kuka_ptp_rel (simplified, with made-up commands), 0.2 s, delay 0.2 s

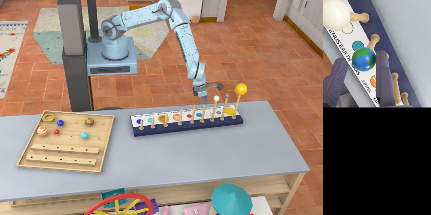R joints 40 55 -23 82 41 48 87, 485 -500 178, 35 -8 -93, -20 -98 0, 40. Torso joints 512. Camera 27 -1695 1199, 15 75 -65, 99 -15 5

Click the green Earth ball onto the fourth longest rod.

PTP_REL {A1 -3.48, A2 2.10, A3 -4.03, A4 -4.11, A5 -8.44, A6 8.22, A7 4.56}
